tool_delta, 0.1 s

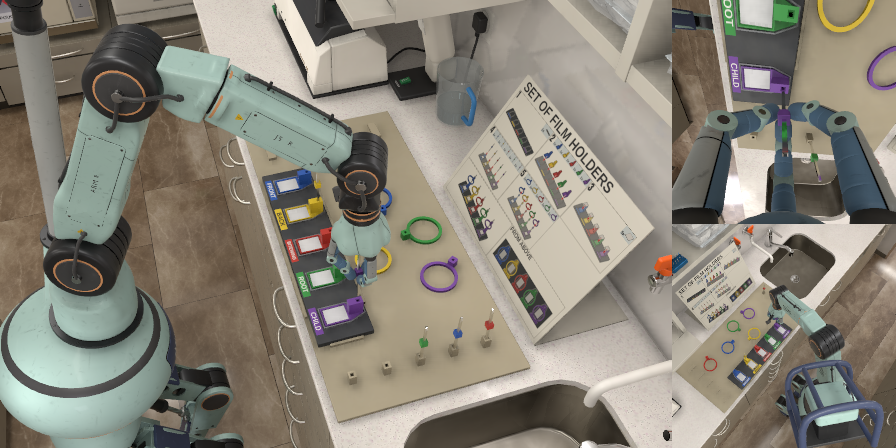R 30 958 761, -1 100 -1, 99 0 -13, 7, tips 0 -13 146, 11 6 146, -8 4 145. Base. Camera 1086, -1 74 68, 100 1 0

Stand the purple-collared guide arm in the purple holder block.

R500500501501501500493t501509495i492490494m502500499 B500500500
